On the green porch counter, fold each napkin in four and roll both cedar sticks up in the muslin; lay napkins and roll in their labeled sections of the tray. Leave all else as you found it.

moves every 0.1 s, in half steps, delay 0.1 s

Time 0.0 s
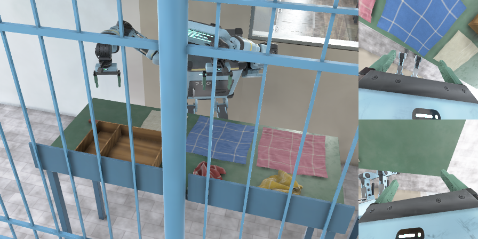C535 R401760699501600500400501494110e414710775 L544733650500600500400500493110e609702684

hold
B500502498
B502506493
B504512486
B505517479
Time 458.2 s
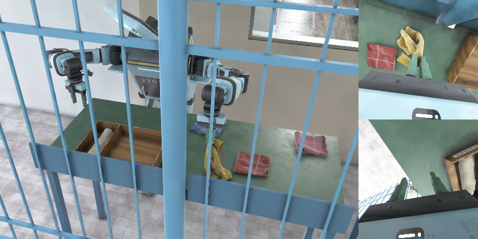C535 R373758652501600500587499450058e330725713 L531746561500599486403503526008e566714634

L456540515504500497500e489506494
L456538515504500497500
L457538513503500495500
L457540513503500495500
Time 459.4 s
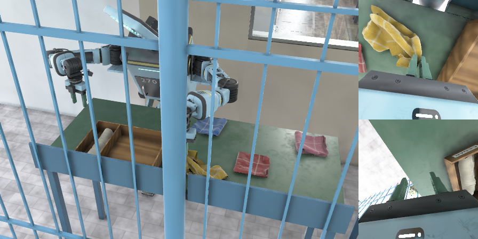C535 R373758652501600500587499450058e330725713 L504770569508599493404509526008e554722628

L469530509502500498500e477504494
L471528511504500499500
L469526509504500499500
L473530508
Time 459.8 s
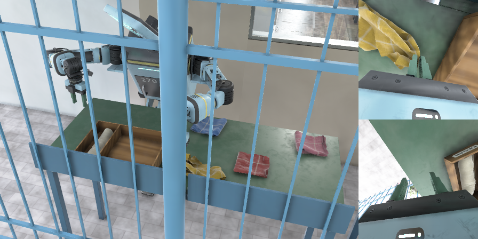C535 R373758652501600500587499450058e330724713 L497777571509599495404510526008e549724626

L473528508502500500500
L475526508504500499500
L475524506
L483516505
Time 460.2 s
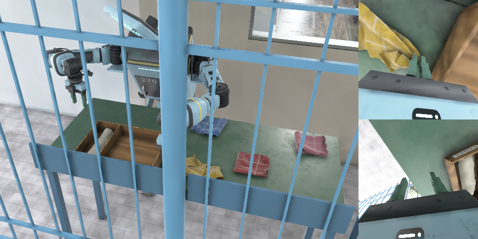C535 R373758652501600500587499450058e330725713 L492783572510599497404510526008e544727625

hold
hold
hold
hold
L500498500500500502524
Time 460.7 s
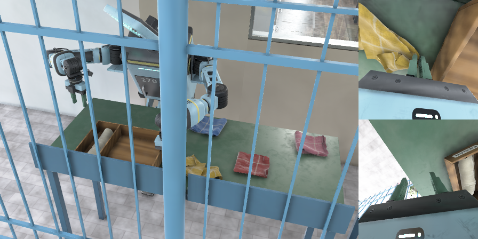C535 R373758652501600500587499450058e330725713 L490784573510599497404510526008e543728625

L500494500503500504530
L498486500
L498478500501500504511
L500474502501500504500
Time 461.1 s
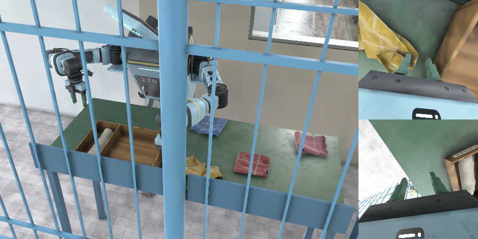C535 R373758652501600500587499450058e330725713 L490782573508600498404508526041e543728625

L504474501501500504500
L506476501501500504500
L507476503501500504504
L507478503503500504500
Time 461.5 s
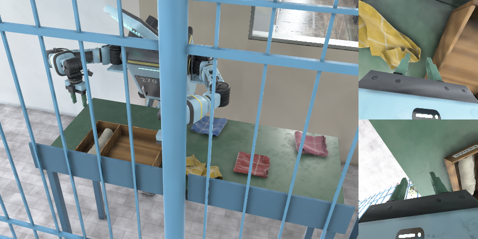C535 R373758652501600500587499450058e330725713 L491776573505600499404505526045e545726625

L506482501
hold
L502498500
L500500500
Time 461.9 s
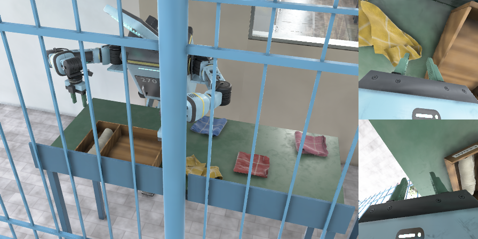C535 R373758652501600500587499450058e330725713 L492773574503600500404503526045e546725625

hold
L504498501500500500503
L523492503500500502500
L545484503e544490511
L559480505500500502500e553484516
